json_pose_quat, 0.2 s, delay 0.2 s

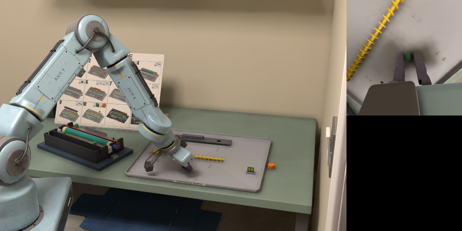R 523 314 800, 46 29 -84, 54 -84 0, 19. Base. Camera 447 -1078 1529, 3 93 -37, 100 -4 -2
{"arm": {"position": [0.523, 0.314, 0.800], "rotation": [0.078, -0.920, -0.268, -0.274], "gripper": 0.019}, "base": [0.000, 0.000, 0.000]}

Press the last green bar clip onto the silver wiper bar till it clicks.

{"arm": {"position": [0.524, 0.313, 0.800], "gripper": 0.000}}
